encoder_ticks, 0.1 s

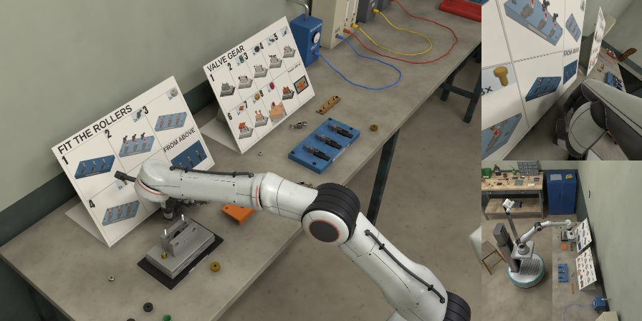R joints -21 42 61 -66 91 76, 779 128 1, 9 2 -100, 33 -94 1, 0, tips 24 51 154, 26 80 156, 9 62 92, -14 58 83, -31 59 75. Torso joints 346. Base. Camera -52 740 1099, 51 -54 -67, -72 -69 0
1811,2531,2747,1301,3079,2916,0,24,51,154,26,80,156,9,62,92,-14,58,83,-31,59,75,346,0,0,2048

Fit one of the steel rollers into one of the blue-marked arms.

1813,2524,2739,1297,3093,2899,0,24,52,154,26,79,156,9,62,94,-14,59,84,-30,58,77,346,0,0,2048
